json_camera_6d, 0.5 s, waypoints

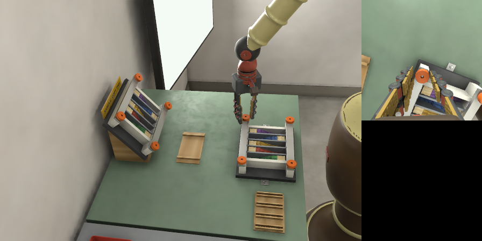R 237 -20 1439, 8 76 65, 97 -21 12, 37. Base. Camera 1022, -8 -76 -65
{"arm": {"position": [0.237, -0.020, 1.439], "rotation": [-0.228, -0.621, 0.750, 0.970, -0.211, 0.120], "gripper": 0.037}, "base": [0.000, 0.000, 0.000]}

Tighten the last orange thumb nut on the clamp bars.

{"arm": {"position": [0.237, -0.021, 1.440], "rotation": [-0.972, -0.078, 0.219, 0.217, -0.649, 0.729], "gripper": 0.037}, "base": [0.000, 0.000, 0.000]}
